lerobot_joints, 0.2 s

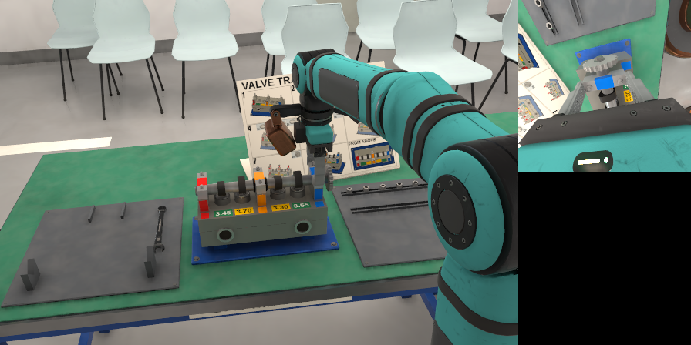R joints -13 -2 103 0 78 -83, 621 129 945, 0 0 -100, -99 -10 0, 72. Camera -269 224 1500, 85 3 -53, 0 -100 -5
{"j1.pos": -13.0, "j2.pos": -1.8, "j3.pos": 103.3, "j4.pos": -0.1, "j5.pos": 78.4, "j6.pos": -83.0, "grip.pos": 65}

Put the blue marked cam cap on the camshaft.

{"j1.pos": -13.0, "j2.pos": -1.8, "j3.pos": 103.4, "j4.pos": -0.1, "j5.pos": 78.3, "j6.pos": -83.4, "grip.pos": 76}
